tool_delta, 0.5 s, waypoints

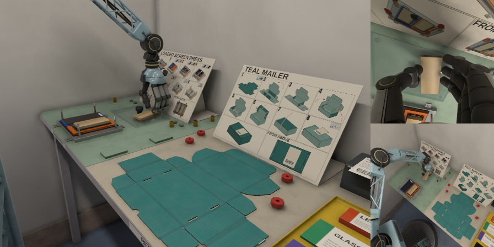R -143 384 1202, -1 100 0, 79 1 -61, 43, tips 0 -34 176, 30 32 178, 0 32 178, -30 31 178. Base. Camera 435, 0 37 93, 100 -1 0

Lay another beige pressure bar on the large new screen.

R501500510500500500501t500500500i500500500m500499500r500500500 B500500500
